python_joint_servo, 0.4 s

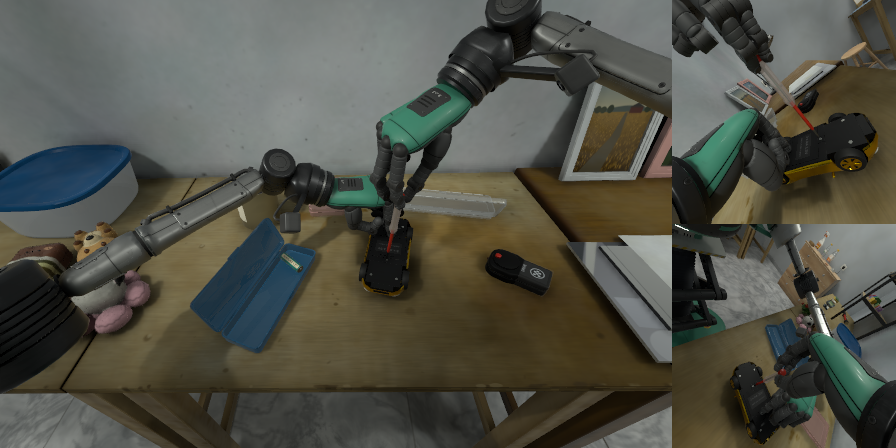R joints 108 31 -78 73 127 -89 -72, 554 -52 176, -1 8 -100, -47 88 8, 2, tips 15 39 124, 24 55 125, 7 57 125, -10 43 56, -22 42 51. L joints 81 28 -67 74 118 -49 -63, 613 -48 51, 7 -47 -88, -8 88 -47, 0, tips 21 -44 80, 17 -50 125, 6 -44 74, -10 -40 66, -22 -38 60. Torso joints 121. Base. Head 5 25. Camera 222 7 417, 74 7 -67, 8 -100 -2
right.servo_j([1.893, 0.533, -1.360, 1.267, 2.215, -1.558, -1.265])
right.gripper.move(0.002)
right.move_thumb(0.015, 0.039, 0.124)
right.move_index(0.024, 0.055, 0.125)
right.move_middle(0.007, 0.057, 0.125)
right.move_ring(-0.010, 0.043, 0.056)
right.move_little(-0.022, 0.042, 0.051)
left.servo_j([1.407, 0.483, -1.165, 1.298, 2.065, -0.859, -1.107])
left.gripper.move(0.000)
left.move_thumb(0.021, -0.044, 0.080)
left.move_index(0.017, -0.050, 0.125)
left.move_middle(0.006, -0.044, 0.074)
left.move_ring(-0.010, -0.040, 0.066)
left.move_little(-0.022, -0.038, 0.060)
torso.move(0.121)
base.move(0.000, 0.000, 0.000)
head.move(0.081, 0.429)

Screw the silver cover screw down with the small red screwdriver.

right.servo_j([1.951, 0.454, -1.424, 1.244, 2.167, -1.578, -1.215])
right.gripper.move(0.000)
right.move_thumb(0.016, 0.050, 0.120)
right.move_index(0.022, 0.049, 0.123)
right.move_middle(0.006, 0.051, 0.123)
right.move_ring(-0.011, 0.042, 0.056)
right.move_little(-0.021, 0.041, 0.052)
left.servo_j([1.405, 0.478, -1.167, 1.289, 2.064, -0.860, -1.111])
left.move_index(0.017, -0.054, 0.125)
left.move_ring(-0.010, -0.040, 0.067)
head.move(0.078, 0.429)
